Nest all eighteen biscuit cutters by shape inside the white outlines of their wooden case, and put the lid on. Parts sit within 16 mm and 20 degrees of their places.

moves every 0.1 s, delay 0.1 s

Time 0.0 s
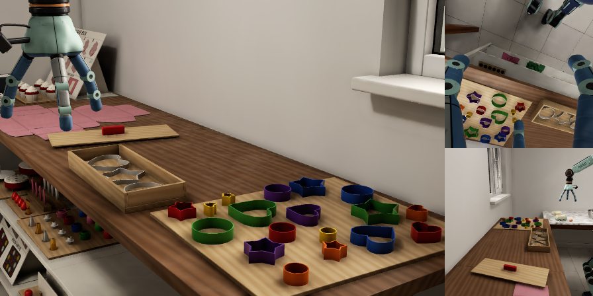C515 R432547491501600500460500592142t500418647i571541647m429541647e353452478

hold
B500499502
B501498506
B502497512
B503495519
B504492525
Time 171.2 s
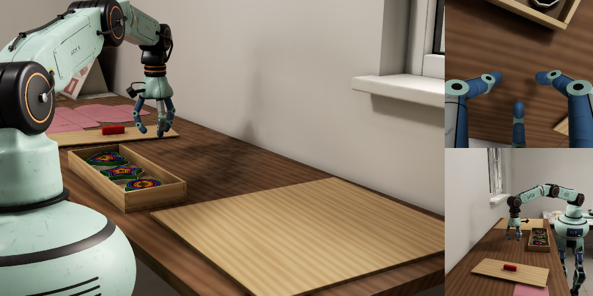C515 R452596671500600500464500593054t500465646i530518646m470517646e430521588

B566501499
B566501499
B565502499
B563502499
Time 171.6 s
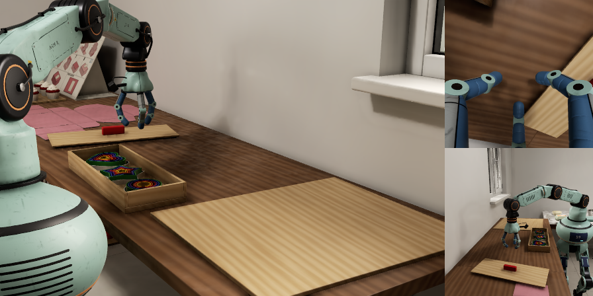C515 R434597698500600500464500593054t500465646i530518646m470517646e414521611

B560501499
B554501500
B546501500
B538501500
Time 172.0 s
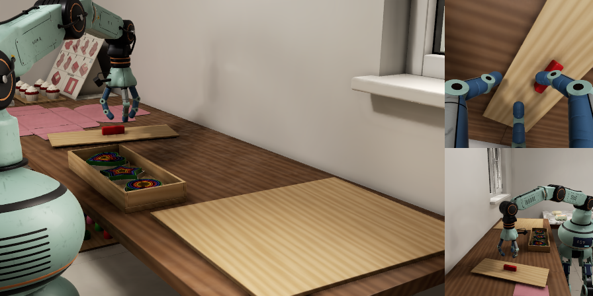C515 R420597719500600500464500593054t500465646i530518646m470517646e399521633

B528501500
B517500500
B507500500
hold
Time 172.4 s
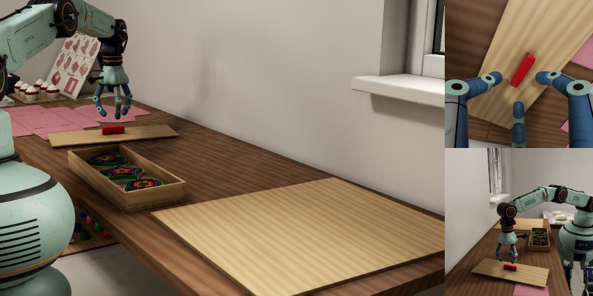C515 R413597728500600500464500593054t500465646i530518646m470517646e392522644

hold
R500499500
hold
hold
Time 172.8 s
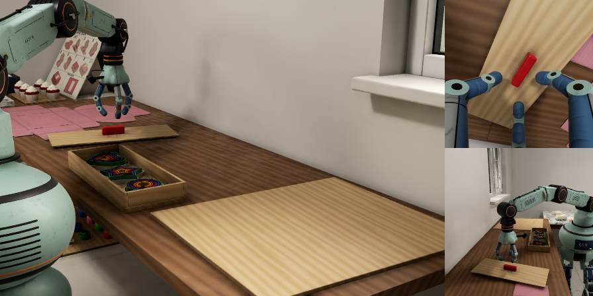C515 R414596727500600500464500593054t500465646i530518646m470517646e392522644

hold
R497506501
R493513502500499500500
R492516503
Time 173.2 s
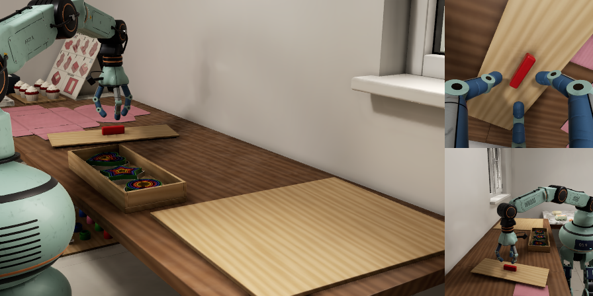C515 R413598728500600500464500593054t500465646i530518646m470517646e391522644

R493516503
R496517501
R499517500
R500515500
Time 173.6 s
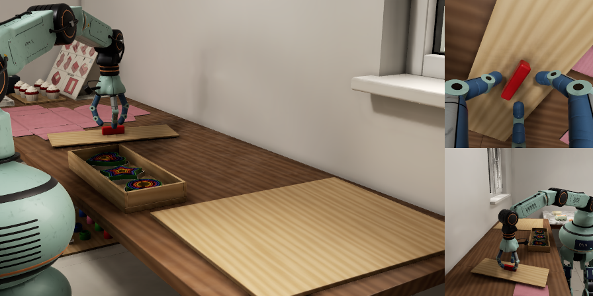C515 R410605728500600500464500593054t500465646i530518646m470517646e390526646

R500511500
R500506500
hold
hold
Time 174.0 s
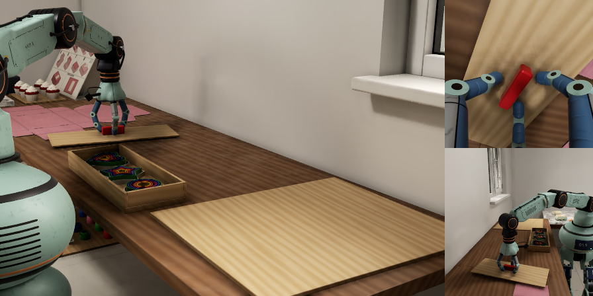C515 R410610728500600500464500593054t500465646i530518646m470517646e390528646

Rt500505500i496497500m505498500
Rt500511500i490494500m510495500
Rt500511500m510495500
Rt500511500i490494500m510494500
Rt500511500i490494500m510494500
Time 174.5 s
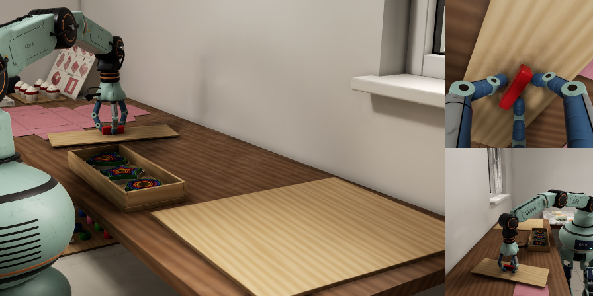C515 R410610728500600500464500593037t500474646i523513646m477513646e390528646

Rt500511500i490494500m510494500
Rt500504498i496498498m504497498
Rt500512493i488491491m513491491
Rt500521487i479485483m521485483
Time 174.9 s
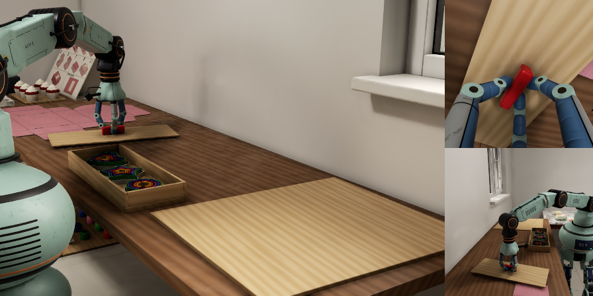C515 R411609728500600500464500593021t500480648i515510647m485510647e390528646

Rt500523486i480485484m520485483
Rt500526486i485485489m515484488
Ri489484491m511484490
Rt500524487m511483491
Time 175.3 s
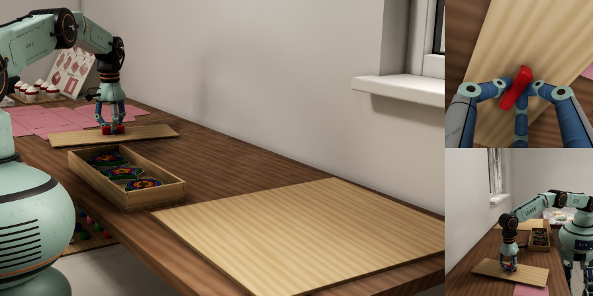C515 R410610728500600500464500593011t500481646i507509641m494509641e390529646

Ri490483490m510482490
hold
R500497500t500525486i491482490m509482490
R500488500
R500476499500502500500t500524487i484486486m516486486
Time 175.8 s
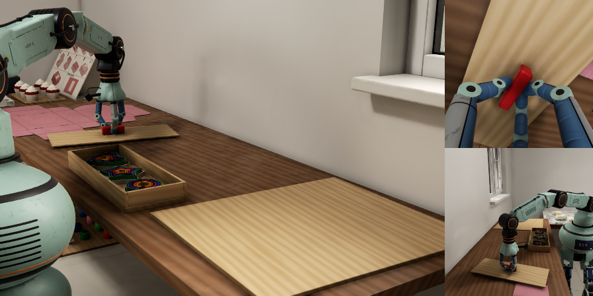C515 R410610729500600500464500593011t500480646i506508642m494508642e390528646

R502466492500508500500
R504462483500514500500
R508466469499518500500
R510477456499519500500
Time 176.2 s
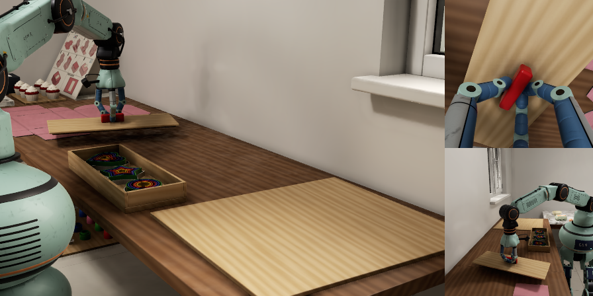C515 R411597725500600501474499597011t500480646i506508642m495509642e390516643

R511487449499520501500
R512493446499522501500
R513496444499522500500
R513497445499521500500
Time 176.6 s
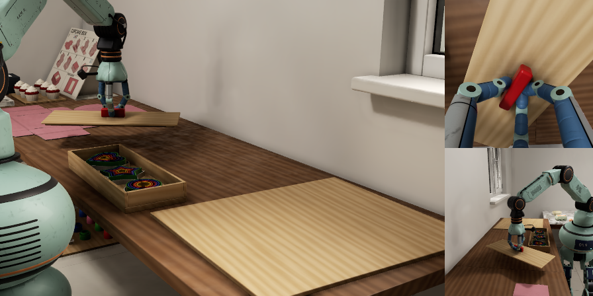C515 R416591704499600500506500600011t500480646i506508642m495509642e390492631

R513498444499522500500
R513498444498522500500
R513498444498522500500
R513498445499522500500
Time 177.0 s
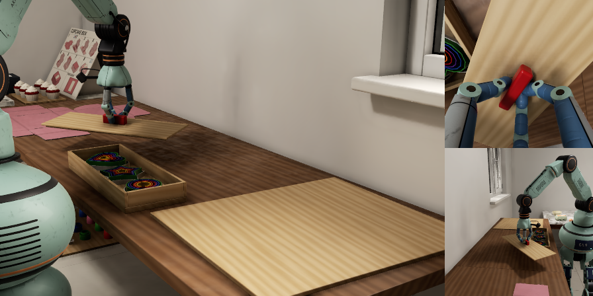C515 R422591680499600500538500593011t500480646i506508642m495508642e391477618

R512498446499521500500
R512498445498521501500
R513498445498521501500
R513498446499521500500
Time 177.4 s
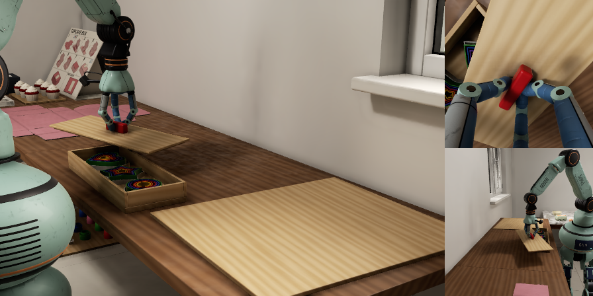C515 R428591655498600500566501575011t500480646i506508642m495509642e392468606

R512498446499519500500
R512498445498515500500
R512499448498508500500
R511501454
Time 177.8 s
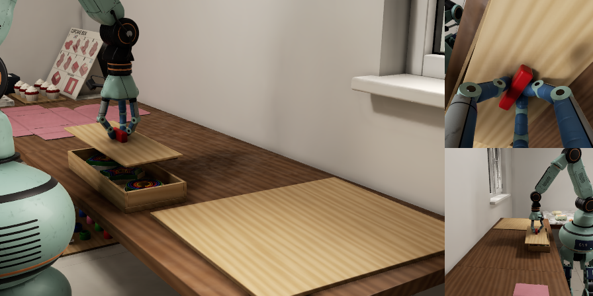C515 R434591631498600500584502554011t500480646i506509642m495508642e393462595

R508505468499500500500
R505508482
R502506493
hold
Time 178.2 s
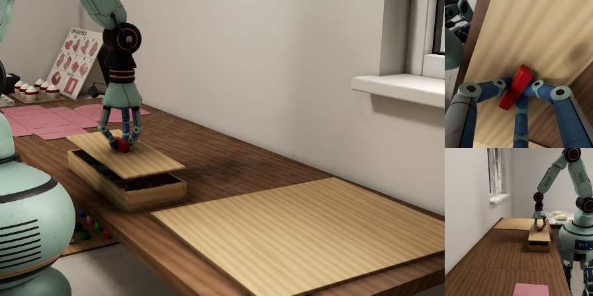C515 R437593616498600500586502551011t500480646i506508642m495508642e395461590

hold
hold
R501503503502501498500
R501506505504501497500
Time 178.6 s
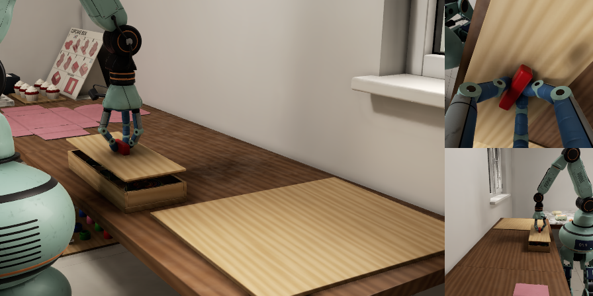C515 R437594616498600499586502552011t500480646i506508642m495509642e396461590

R500507504
R500505501
R500504499
R500503497
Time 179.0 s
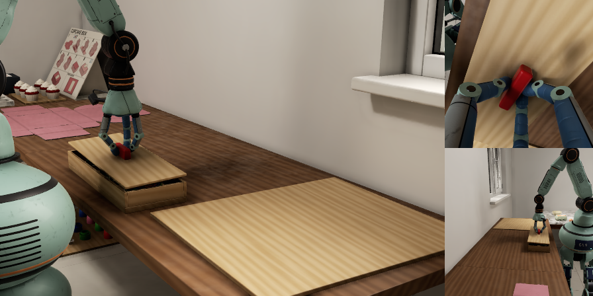C515 R438597617500600503586498551011t500480646i506508642m495509642e397462592

R500502495
R499501494499500501500
R499501495498500502500
R500501498497500502500
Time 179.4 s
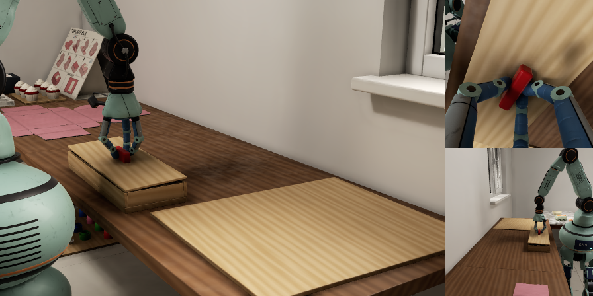C515 R438599615500600502586499551011t500480646i506508642m495509642e398463592

R500502499
R500502499498500501500
R500502500
R500502500499500501500
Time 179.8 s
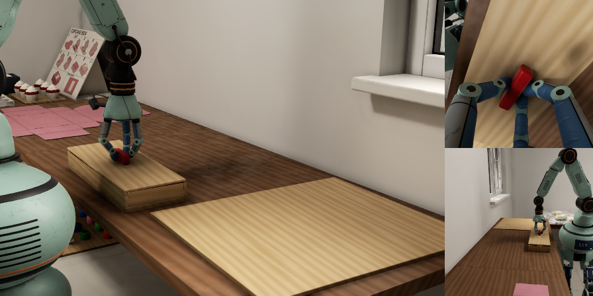C515 R437600615498600499586503551011t500480646i506509642m495509642e400464593

R500501500
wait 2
R500500499t500513494i492492494m508492494
Rt500499500i499500500m501500500
Rt500498500i502501500m498501500
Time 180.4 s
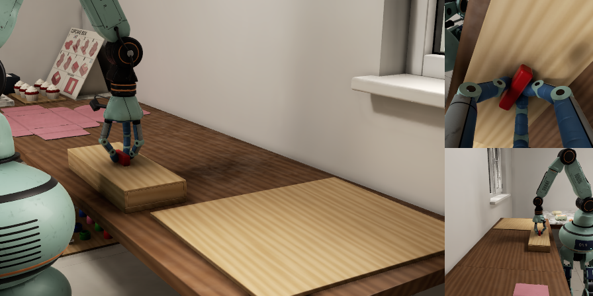C515 R437601615497600498586504551011t500480646i506509642m495509642e401464594

R500499500t500496500i503502500m496502500
R500499500t500490500i511505502m488505502
R500499500t500485500i521508503m478509503
R500499500t500490500i519506503m481506503
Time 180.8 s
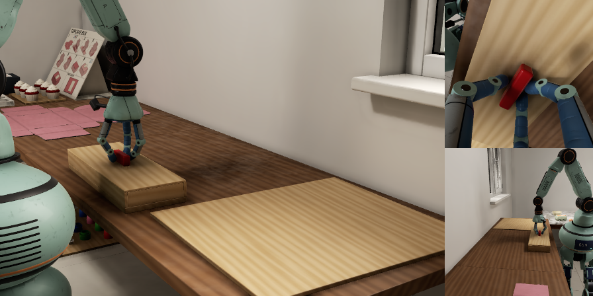C515 R438600615497600498586504551027t500472647i514513644m487513644e400464594

R500497500t500499500i510502502m490502502
R500488500t500491500i513506501m487505501
R500475500t500487500i514507501m486507501
R500458500
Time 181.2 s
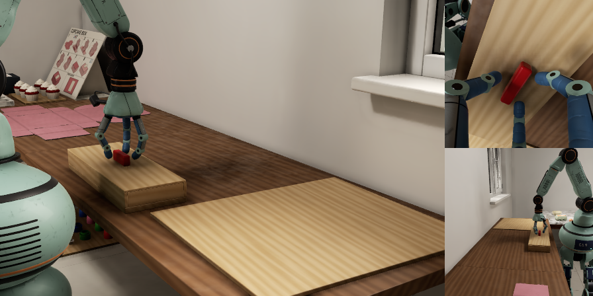C515 R437596615497600498586504551060t500461647i532519646m468519646e399463592

R499446499m493504500
R497446498i503502500
R494454496
R489471494m499500500
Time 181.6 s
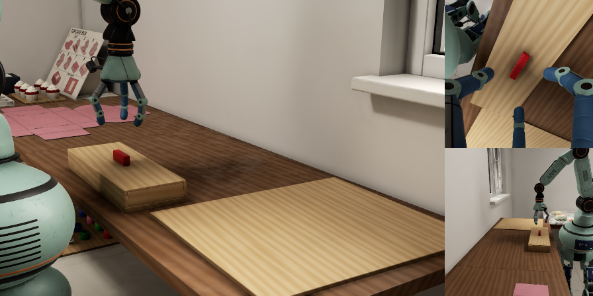C515 R436574614497600498586503551079t500452647i541524647m459524647e386456581

R486489492
R491498494
R497500498
hold
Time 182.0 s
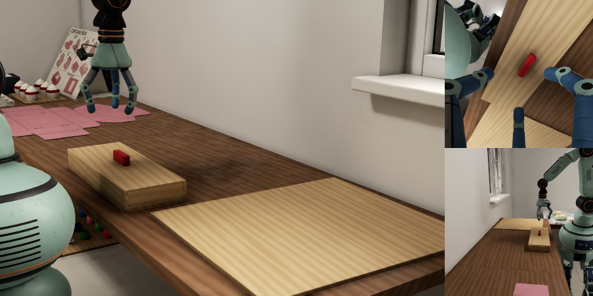C515 R432569611497600498586503551080t500452647i541524647m459524647e378453575

hold
hold
hold
hold
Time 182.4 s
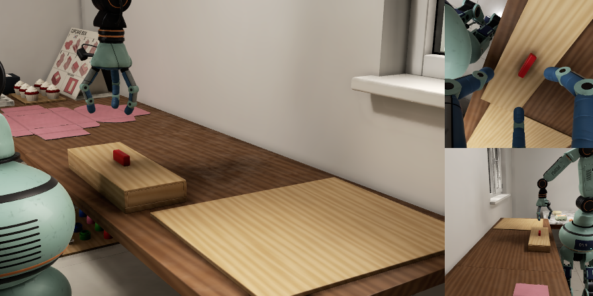C515 R432569611497600498586504551080t500452647i541524647m459524647e378453575

hold
hold
hold
hold
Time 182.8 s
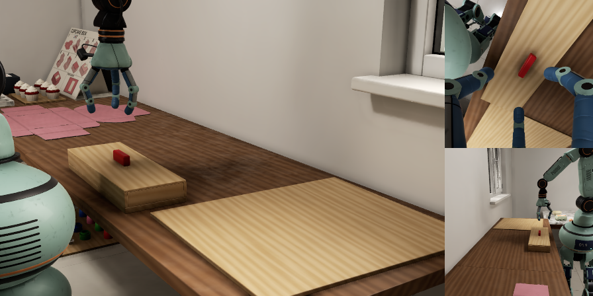C515 R432569611497600498586504551080t500452647i541524647m459524647e378453575

done
